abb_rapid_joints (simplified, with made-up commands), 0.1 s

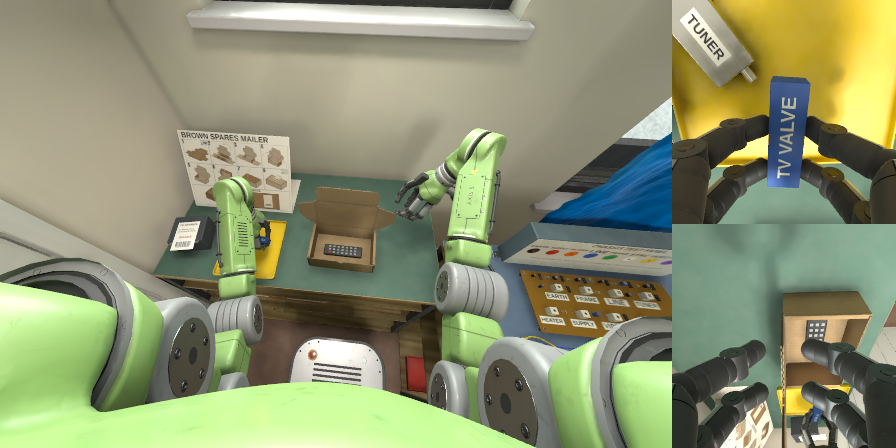R joints 9 -3 81 36 145 152 -59, 536 -158 219, 1 44 -90, -100 3 0, 25, tips 18 -21 147, 18 21 146, -18 21 147, -18 -20 147. L joints 17 -22 66 63 129 136 -69, 452 308 79, 1 1 -100, 100 -3 1, 19, tips 18 19 146, 18 -16 146, -18 -18 146, -18 18 146. Torso joints 698. Base. Head 6 57. Camera 102 7 771, 54 5 -84, 10 -99 0
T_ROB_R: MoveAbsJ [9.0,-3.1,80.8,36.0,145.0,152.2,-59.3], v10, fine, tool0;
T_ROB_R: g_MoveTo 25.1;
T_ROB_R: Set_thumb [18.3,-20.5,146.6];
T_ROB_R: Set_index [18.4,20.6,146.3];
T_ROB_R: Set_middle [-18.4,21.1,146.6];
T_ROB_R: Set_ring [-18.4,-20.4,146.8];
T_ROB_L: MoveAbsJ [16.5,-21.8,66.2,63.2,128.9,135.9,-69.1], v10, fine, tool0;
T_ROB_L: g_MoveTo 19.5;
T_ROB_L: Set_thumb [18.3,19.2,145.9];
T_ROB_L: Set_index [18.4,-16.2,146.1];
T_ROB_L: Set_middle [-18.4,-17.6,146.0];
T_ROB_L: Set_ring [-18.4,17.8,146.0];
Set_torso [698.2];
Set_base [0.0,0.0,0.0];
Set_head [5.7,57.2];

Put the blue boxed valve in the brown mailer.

T_ROB_R: MoveAbsJ [9.0,-3.0,80.7,36.0,145.1,152.2,-59.3], v10, fine, tool0;
T_ROB_R: g_MoveTo 25.5;
T_ROB_R: Set_thumb [18.3,-20.8,146.7];
T_ROB_R: Set_index [18.4,20.9,146.4];
T_ROB_R: Set_middle [-18.4,21.2,146.3];
T_ROB_R: Set_ring [-18.4,-20.8,146.1];
T_ROB_L: MoveAbsJ [14.0,-21.6,66.6,64.6,125.3,141.0,-57.3], v150, fine, tool0;
T_ROB_L: g_MoveTo 4.8;
T_ROB_L: Set_thumb [18.3,9.3,142.3];
T_ROB_L: Set_index [18.4,-1.2,140.0];
T_ROB_L: Set_middle [-18.4,-3.5,140.7];
T_ROB_L: Set_ring [-18.4,2.2,140.2];
Set_base [0.0,-0.1,0.0];
